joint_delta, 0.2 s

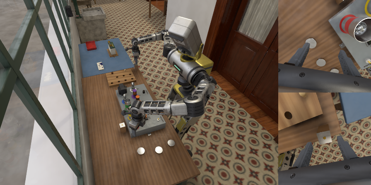R joints 92 118 -101 106 -94 81 -1, 199 -574 109, 0 0 -100, -19 -98 0, 59. L joints 112 37 -125 89 -71 70 -11, 495 216 152, 0 -1 -100, -81 -59 1, 71. Torso joints 437. Base. Camera 697 768 1020, -27 -68 -69, -92 38 -2

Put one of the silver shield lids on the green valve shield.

R500500499500499499500500 L453540497470466479447500 B500500500
